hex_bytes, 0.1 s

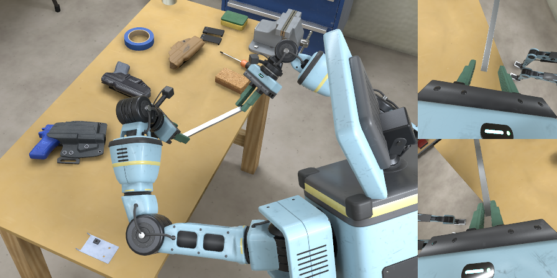R 145 1127 1150, -59 68 -42, -58 1 82, 15. L -43 1107 1011, 52 77 37, 58 0 -82, 51. Camera 1263, 3 75 67, 100 -4 0

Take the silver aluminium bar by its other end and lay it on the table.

7E68338A37877F7861FF57D280172580080080088E
